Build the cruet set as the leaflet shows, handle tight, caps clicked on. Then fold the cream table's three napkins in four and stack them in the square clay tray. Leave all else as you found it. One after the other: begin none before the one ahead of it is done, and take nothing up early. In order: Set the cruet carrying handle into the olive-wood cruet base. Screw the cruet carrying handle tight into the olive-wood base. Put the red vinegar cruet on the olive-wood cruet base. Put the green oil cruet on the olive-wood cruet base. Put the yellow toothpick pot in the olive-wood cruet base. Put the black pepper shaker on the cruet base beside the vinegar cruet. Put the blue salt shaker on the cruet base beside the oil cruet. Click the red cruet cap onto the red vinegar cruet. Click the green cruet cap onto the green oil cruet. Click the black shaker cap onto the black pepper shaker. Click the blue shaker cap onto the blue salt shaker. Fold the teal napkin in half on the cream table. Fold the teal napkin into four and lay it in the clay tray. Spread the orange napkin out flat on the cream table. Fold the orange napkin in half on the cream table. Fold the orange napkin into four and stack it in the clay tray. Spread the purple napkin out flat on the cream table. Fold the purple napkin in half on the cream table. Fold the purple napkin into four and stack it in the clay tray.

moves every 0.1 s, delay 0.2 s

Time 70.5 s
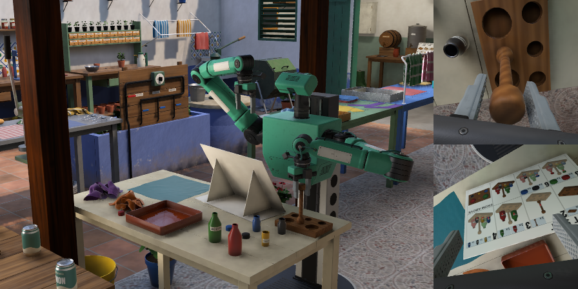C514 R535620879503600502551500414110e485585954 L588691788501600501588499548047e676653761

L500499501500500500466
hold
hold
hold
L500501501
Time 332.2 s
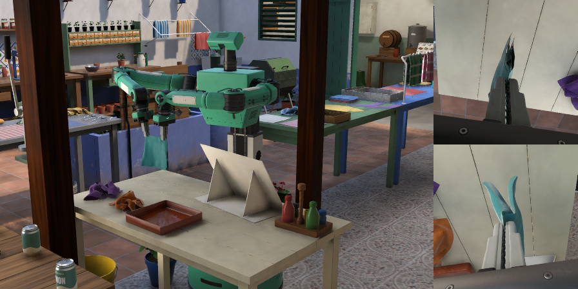C514 R411665952515598486567501575002e366598999 L434665933495600504433500426003e523611894

B526537488
B531544485
B535549483
B538553481
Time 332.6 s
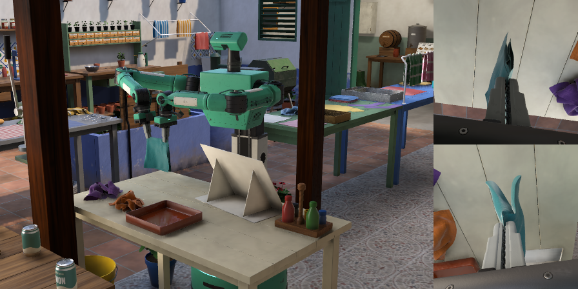C514 R415665941515598485569500573002e372598999 L438665921495600505431500428003e526611881

B540556481
B541556481
B540555481
B538553481
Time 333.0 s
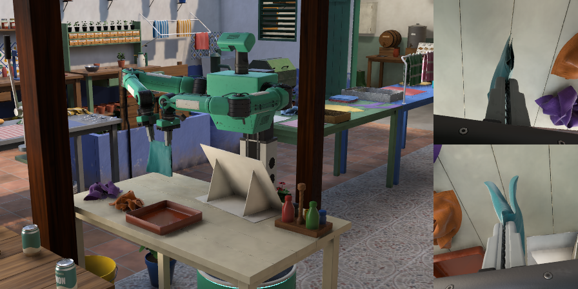C514 R422665922514598484573500569002e383598999 L443665901495600505427500432003e528611857

B535549483
B531543485
B526536488
B520528490
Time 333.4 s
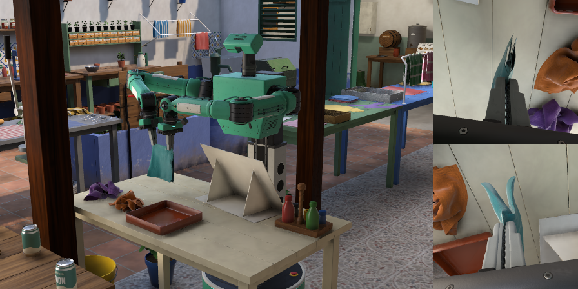C514 R427665903513598484576500565002e393598999 L447665881495600505424500435003e529611833

B513519493
B506510497
hold
hold
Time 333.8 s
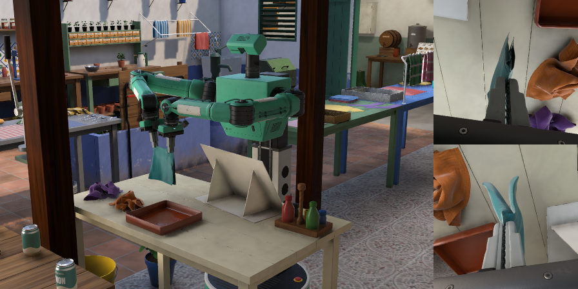C514 R429666894513598484578500563002e399598993 L449665871495600506422500437003e529611819

hold
hold
hold
hold
